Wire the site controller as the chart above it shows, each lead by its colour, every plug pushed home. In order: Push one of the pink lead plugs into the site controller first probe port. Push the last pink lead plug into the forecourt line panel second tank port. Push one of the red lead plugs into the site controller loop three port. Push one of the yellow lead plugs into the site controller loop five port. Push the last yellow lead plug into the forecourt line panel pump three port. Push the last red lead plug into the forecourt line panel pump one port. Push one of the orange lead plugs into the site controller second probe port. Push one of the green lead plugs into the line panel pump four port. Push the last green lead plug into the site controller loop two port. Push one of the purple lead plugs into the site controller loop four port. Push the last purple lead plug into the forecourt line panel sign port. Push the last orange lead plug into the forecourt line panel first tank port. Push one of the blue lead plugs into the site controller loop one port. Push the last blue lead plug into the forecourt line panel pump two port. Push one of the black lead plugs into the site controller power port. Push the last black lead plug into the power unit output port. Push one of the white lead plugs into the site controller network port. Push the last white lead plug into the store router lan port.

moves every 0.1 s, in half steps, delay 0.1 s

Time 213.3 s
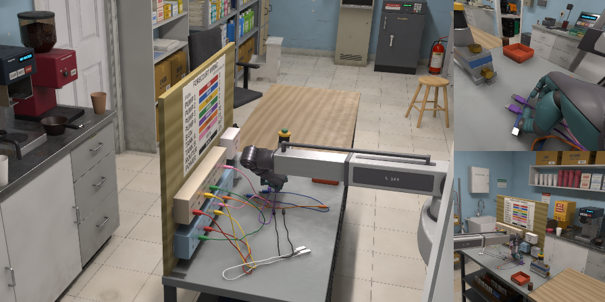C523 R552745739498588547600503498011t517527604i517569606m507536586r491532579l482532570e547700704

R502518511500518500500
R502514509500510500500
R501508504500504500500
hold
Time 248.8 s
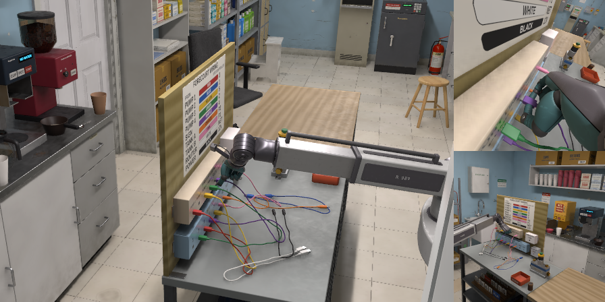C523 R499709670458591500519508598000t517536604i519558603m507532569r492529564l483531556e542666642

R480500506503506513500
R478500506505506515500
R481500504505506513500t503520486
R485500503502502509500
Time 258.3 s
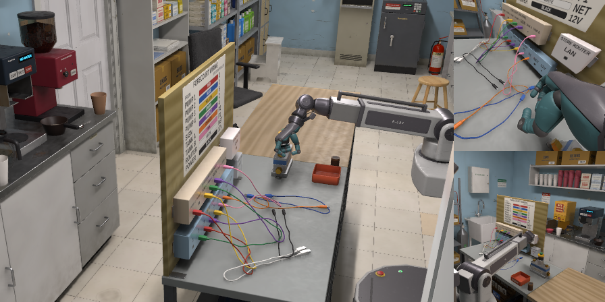C523 R569717741521592467408507461010t517527604i518568605m506536587r492531578l482532570e608674770

R531534460502464500500
R535536462502464500500
R536536465500464500500
R536536465500464500500
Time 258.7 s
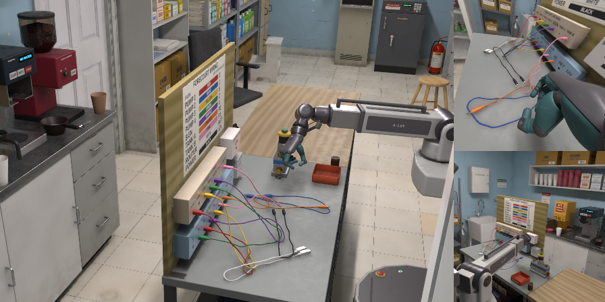C523 R577725732528593476423507437010t517527604i518568605m506536587r492531578l482532570e607680764

R536536465502464500500
R536536465502464502500
R536536465502464502500
R536536467502466502500
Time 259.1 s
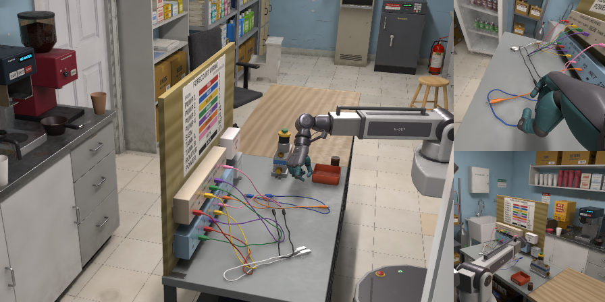C523 R586733724532594486443507418010t517527604i518568605m506536587r492531578l482532570e608687757

R536540467500466500500
R535540471500466500500
R527538477500476502500
R521536486500488500500
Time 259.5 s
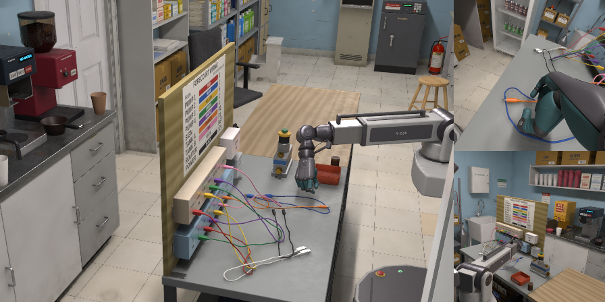C523 R594742716533594495465507406010t517527604i518568605m506536587r492531578l482532570e608694750

R512524492500494500500
R504510499
hold
R500500502
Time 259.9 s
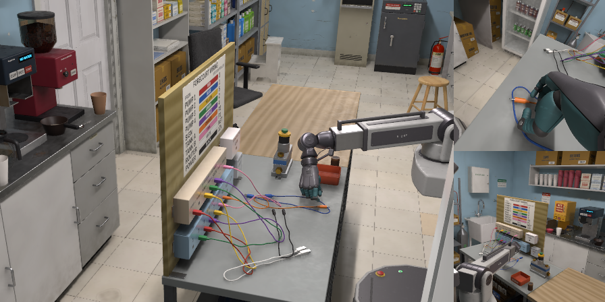C523 R596747715533594496469507405010t517527604i518568605m506536587r492531578l482532570e609697749

hold
hold
R508510489500498500500t500501500i500499500
R517520479500494500500t500502500i500498500m500500499
R516522481500494500500t501506498i501494498m500499497r500499497l501500498
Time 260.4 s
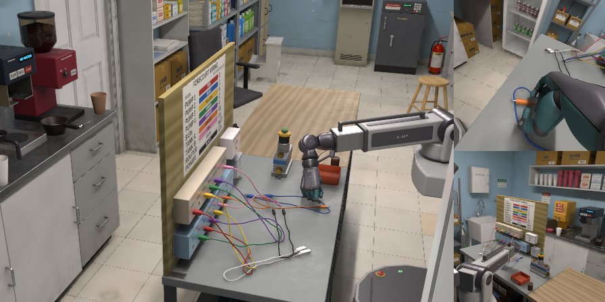C523 R598749712533594497471507404009t517528604i518568605m506536587r492531578l482532570e610699746

R510520490t500501500i500499500m500501500r499500500l501500501
R503518496m500501501
R500514502r500501501
R500510502m500500501
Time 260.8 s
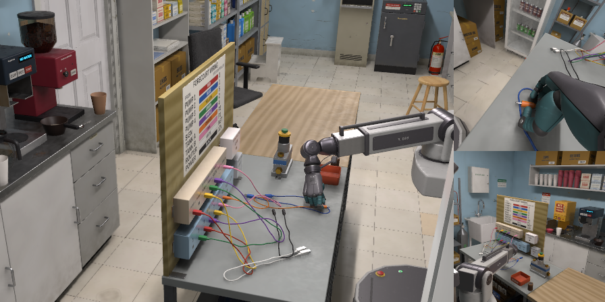C523 R599753710533594498473507404008t517529604i518566605m506537587r491531578l482532571e611702745

R500506502
hold
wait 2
R499504504500502500500t500501500i500499500
R499508506498506500500t501505498i501495498m500499497r500499497l501500498
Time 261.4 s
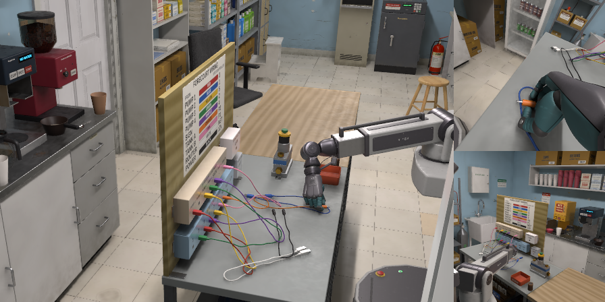C523 R599754710533594498472507404008t517529604i518566605m506536587r491532578l482532571e612703745

R499508506t501510496i502490496m500498496r500499496l501499497
R499508504500502498500t502516493i503485493m500498496r500499496l502499496
R500506502t502517492i503485492m500498496r500499496l502499496
Rt502517493i502487493m500498496r500499496l502500496
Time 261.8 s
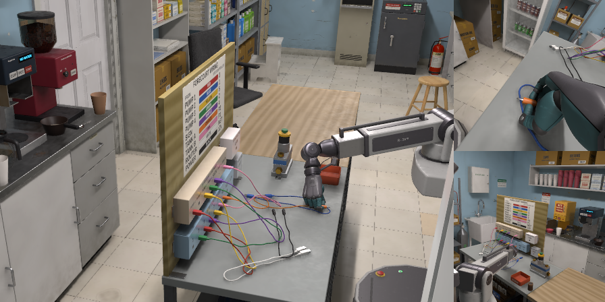C523 R599755711534594496470507405000t519535602i520557601m506534583r492531575l483531567e612704745

R500504502t501517491m500499496r500499496l501499496
Rt501518490i503487492m500499496r500499496l501499496
Rt501518489i503486491m501499496r500499496l501499496
Rt501519489m501499496r500499496
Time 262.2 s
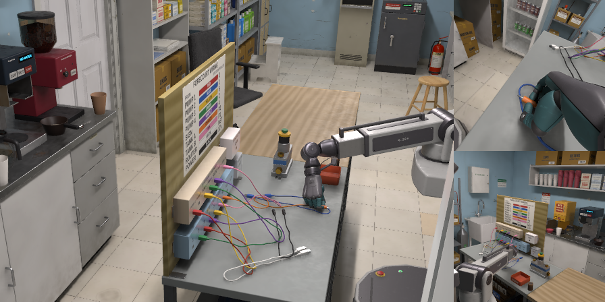C523 R599755711534594496470507405000t519537603i519557601m506533578r492529571l484530562e612704746

R500498500i503485491m500499496r500499496
R500490500m500499496r500499496l500501499
R500484502500500500500
R499480504t503519487m500500497r500500496l500501499
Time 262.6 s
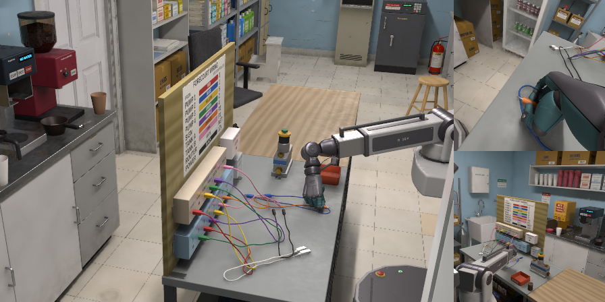C523 R600754711533594496470507405000t517537604i520557602m507532573r492528567l484530558e612702745

R500474502
R498468502
R498462502
R500460502
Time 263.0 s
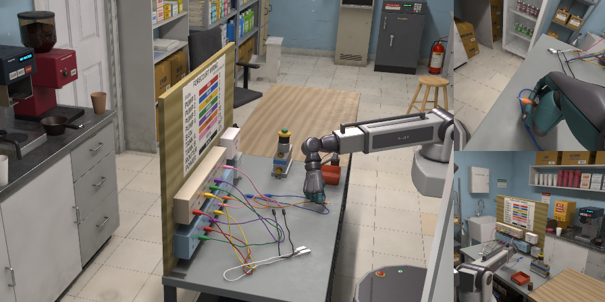C523 R599748711533594496469507405000t517537604i520557602m507532571r492528565l483531557e612696745

R500474502
hold
hold
hold
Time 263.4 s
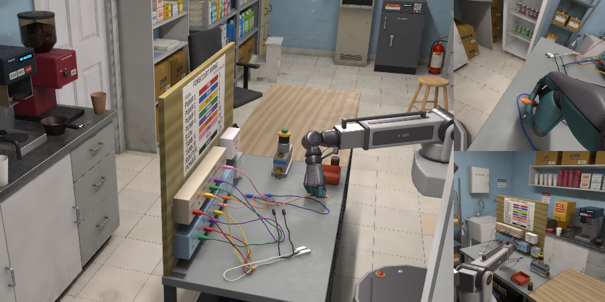C523 R599743711533594496470507405000t517537604i520557602m507532571r492528565l483531557e612694745

R494484507498516500500
R487468512498532500500
R483464515500536498500
R480468516498536498500
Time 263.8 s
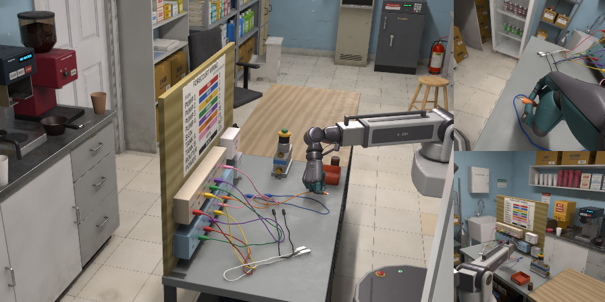C523 R597738712533594490452507412000t517537604i520557602m507532571r492528565l483531557e615689748

R476474517498536500500
R471480520498536500500
R469486522498536498500
R469488522498536498500
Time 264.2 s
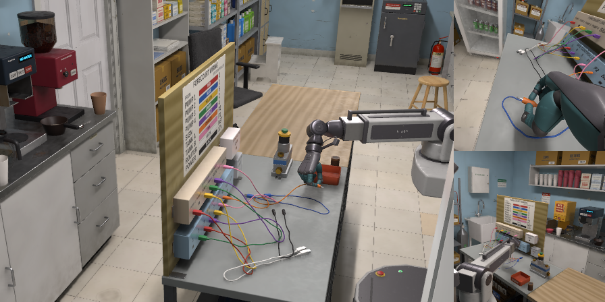C523 R591733716530593480430507429000t517537604i520557602m507532571r492528565l483531557e618686752

R468490524500536500500
R468492524500536500500
R466494524498536500500
R466494524498534500500
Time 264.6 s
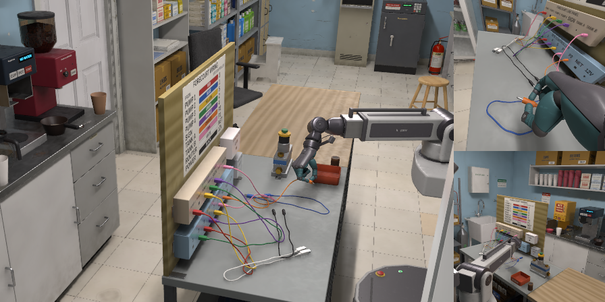C523 R584731720524593471413507451000t517537604i520557602m507532571r492528565l483531557e619685755

R468492524498536500500
R469492522498536502500
R469488522500536502500
R473486521500534500500
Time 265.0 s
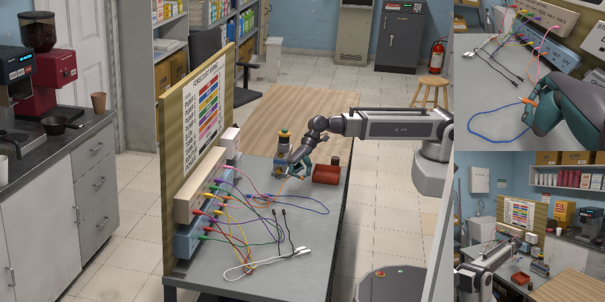C523 R576729725515592465403507476000t517537604i520557602m507532571r492528565l483531557e620683756

R483492513500520500500
hold
hold
hold
B500503500
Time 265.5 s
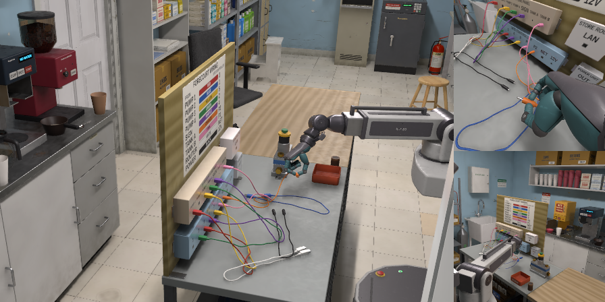C523 R574728726512592463401507485000t517537604i520557602m507532571r492528565l483531557e620682755

B502511500
B504523500
R496502497 B505535500
B506546500
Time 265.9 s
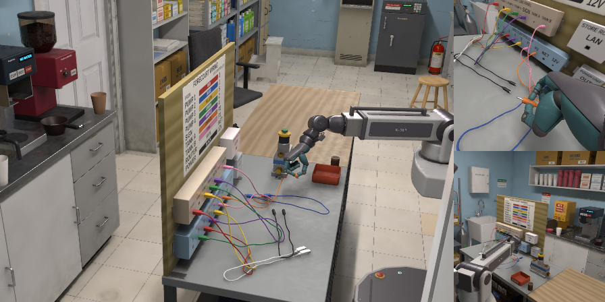C523 R572728720512592463401507485000t517537604i520557602m507532571r492528565l483531557e616682747

B507554500
B508558500
B509560500
B509561500
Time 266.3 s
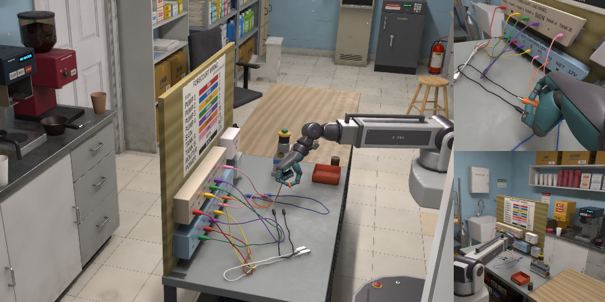C523 R562728697512592463401507485000t517537604i520557602m507532571r492528565l483531557e606682723

B508559500
B507553500
B506545500
B505536500
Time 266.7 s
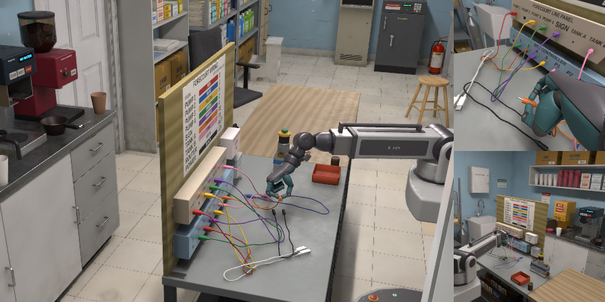C523 R551728674512592464401507485000t517537604i520557602m507532571r492528565l483531557e596682701

B504525500
B502513500
hold
hold
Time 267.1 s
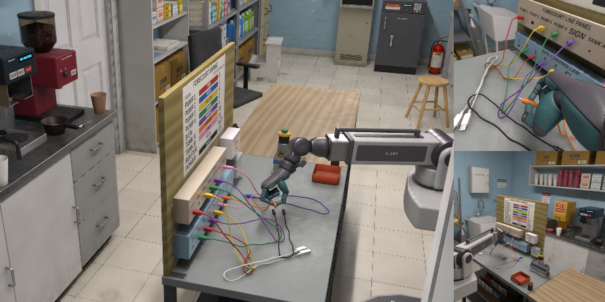C523 R548728665512592464401507485000t517537604i520557602m507532571r492528565l483531557e594682695

hold
hold
R498500502498516500500
R499498506498532500500
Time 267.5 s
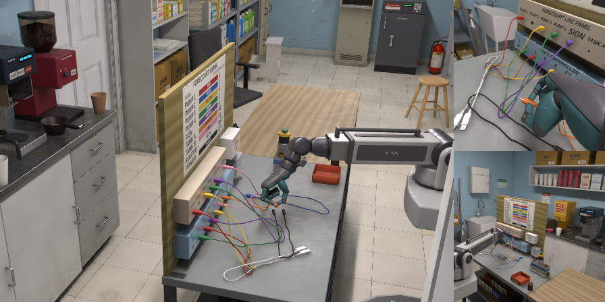C523 R548728666512592463401507487000t517537604i520557602m507532571r492528565l483531557e594682694

R499496506498538500500
R497496505498538502500
R495496505498538502500
R492494507498538500500
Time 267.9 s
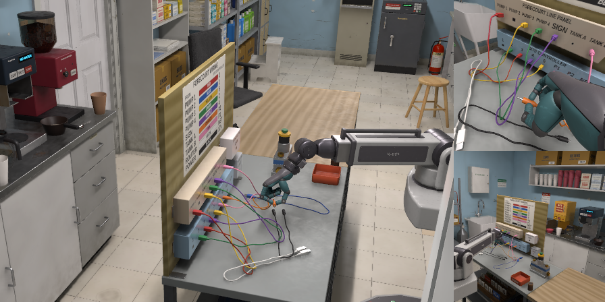C523 R547727666500591460401507515000t517537604i520557602m507532571r492528565l483531557e600682690

R491492506498538500500
R489490506500538502500
R488488508500538502500
R488486510498538502500
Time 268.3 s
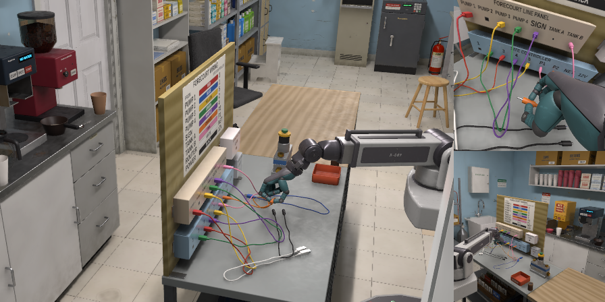C523 R544725667488591460410507543000t517537604i520557602m507532571r492528565l483531557e601681684

R486484509498538502500
R484482507498538500500
R482480508498538500500
R481478510500538502500
